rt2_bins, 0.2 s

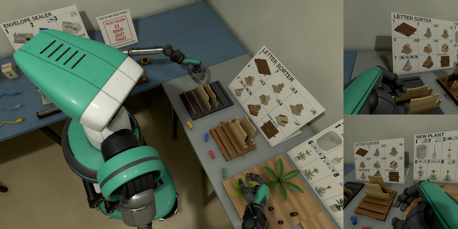R 406 -362 218, 5 71 -70, 100 -7 -1, 19, tips 15 30 124, 23 64 125, 6 64 125, -10 40 66, -21 40 60. L 543 188 126, -1 -72 -69, -100 7 -6, 18, tips 15 -30 124, 24 -64 126, 6 -64 125, -10 -41 66, -21 -39 59. Base. Camera 86 -406 1058, 21 44 -87, 89 -46 -2

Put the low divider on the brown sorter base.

0 128 128 128 128 128 128 207 128 128 128 128 128 128 128 128 128 128 128 128 128 128 128 128 128 128 128 128 128 207 128 128 128 128 128 128 128 128 128 128 128 128 128 128 128 128 128 128
